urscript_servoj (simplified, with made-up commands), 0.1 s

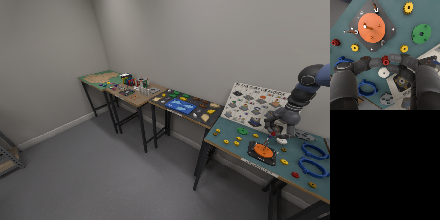R joints 0 115 -17 107 -67 18 111, 518 -755 102, 0 0 -100, 100 -6 0, 13, tips 0 -19 158, 15 17 160, -15 17 160. Torso joints 580. Base. Camera 140 -25 614, 82 -15 -56, -18 -98 -1
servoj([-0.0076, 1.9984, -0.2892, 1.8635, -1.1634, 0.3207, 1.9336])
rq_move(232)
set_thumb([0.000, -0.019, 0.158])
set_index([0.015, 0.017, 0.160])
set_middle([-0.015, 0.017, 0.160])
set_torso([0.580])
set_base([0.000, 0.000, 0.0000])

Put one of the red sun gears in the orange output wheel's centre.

servoj([0.0488, 2.0381, -0.3225, 1.9434, -1.1522, 0.3357, 1.7644])
rq_move(255)
set_thumb([0.000, -0.016, 0.157])
set_index([0.015, 0.015, 0.159])
set_middle([-0.015, 0.015, 0.159])
set_base([0.000, 0.000, -0.0002])
